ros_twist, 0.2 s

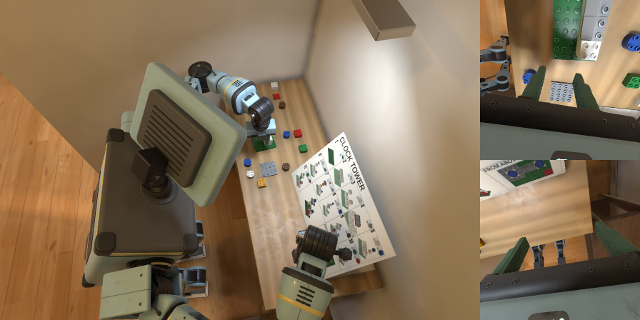R 500 -209 204, 0 0 -100, 0 -100 0, 110. L 455 299 82, 1 0 -100, 100 -3 1, 46. Base. Camera 315 -363 1116, 4 49 -87, 99 -13 -3

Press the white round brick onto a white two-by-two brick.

right_twist: {linear: {x: 0.000, y: 0.000, z: 0.000}, angular: {x: 0.00, y: 0.00, z: 0.00}}
right_gripper: {position: 0.110}
left_twist: {linear: {x: -0.101, y: -0.194, z: -0.030}, angular: {x: -0.01, y: 0.02, z: -0.38}}
left_gripper: {position: 0.046}
cmd_vel: {linear: {x: 0.000, y: 0.000}, angular: {z: 0.00}}
